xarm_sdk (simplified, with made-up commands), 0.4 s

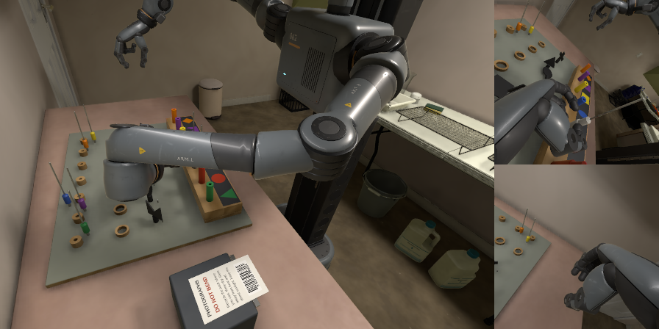R 559 -368 1026, 0 0 -100, 99 -11 0, 35, tips 17 21 124, 26 73 125, 6 72 125, -13 40 67. L 490 66 930, -94 -25 -25, -32 89 32, 12, tips 17 -27 107, 26 -66 109, 6 -43 74, -13 -40 65. Base. Camera 621 606 1315, -40 -69 -60, -90 43 10
right.set_servo_cartesian([558.8, -367.7, 1026.5, -179.8, 0.0, 83.8])
right.set_gripper_position(307)
right.move_thumb(16.7, 21.4, 123.8)
right.move_index(25.9, 72.7, 124.6)
right.move_middle(5.6, 72.3, 125.1)
right.move_ring(-13.1, 40.0, 66.9)
left.set_servo_cartesian([490.4, 65.6, 929.5, 127.6, -65.8, -110.3])
left.set_gripper_position(102)
left.move_thumb(17.3, -26.6, 107.2)
left.move_index(25.7, -65.9, 109.2)
left.move_middle(5.6, -43.4, 73.8)
left.move_ring(-13.1, -40.3, 65.4)
base.move(0.0, 0.0, 0.0)

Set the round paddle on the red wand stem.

right.set_servo_cartesian([558.7, -367.6, 1026.6, -179.8, 0.0, 83.8])
right.move_thumb(16.8, 21.4, 123.9)
right.move_index(25.6, 72.8, 124.6)
right.move_middle(5.6, 72.4, 125.1)
right.move_ring(-13.2, 40.0, 66.4)
left.set_servo_cartesian([509.8, 66.9, 962.4, 146.3, -59.0, -116.7])
left.set_gripper_position(106)
left.move_thumb(17.2, -26.6, 107.2)
left.move_index(25.4, -65.8, 109.2)
left.move_middle(5.6, -43.5, 74.4)
left.move_ring(-13.1, -40.2, 66.6)
